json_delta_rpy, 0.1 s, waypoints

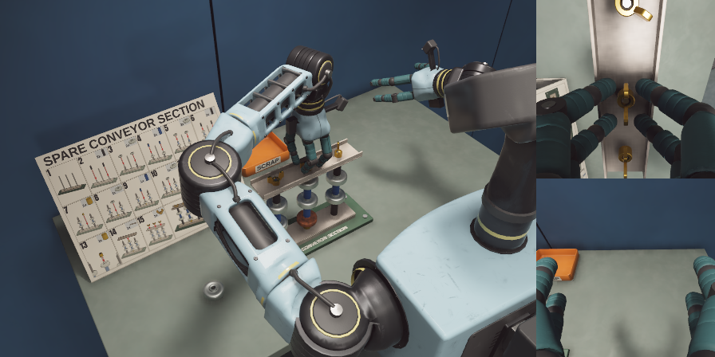R 584 -271 284, 90 8 -44, 9 -100 -1, 112, tips 19 -66 131, 19 66 131, -19 66 131, -19 -66 131. L 494 23 235, -1 0 -100, -100 -8 1, 16, tips 19 16 131, 19 -16 131, -19 -16 131, -19 16 131. Base. Camera -214 439 941, 67 -30 -68, -44 -90 -4

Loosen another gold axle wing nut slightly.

{"right": {"position": {"x": -0.1, "y": 0.7, "z": 0.7}, "rotation": {"roll": -0.3, "pitch": -0.2, "yaw": -0.1}, "thumb": {"thumb_x": 0.0, "thumb_y": 0.2, "thumb_z": 0.1}, "index": {"index_x": 0.0, "index_y": -0.2, "index_z": 0.1}, "middle": {"middle_x": 0.0, "middle_y": -0.2, "middle_z": 0.1}, "ring": {"ring_x": 0.0, "ring_y": 0.2, "ring_z": 0.1}}, "left": {"grip": 0.04, "thumb": {"thumb_x": 0.0, "thumb_y": -5.0, "thumb_z": 0.0}, "index": {"index_x": 0.0, "index_y": 6.0, "index_z": 0.0}, "middle": {"middle_x": 0.0, "middle_y": 6.0, "middle_z": 0.0}, "ring": {"ring_x": 0.0, "ring_y": -6.0, "ring_z": 0.0}}, "base": {"forward": -0.1, "left": -0.1, "turn_left": 0.0}}
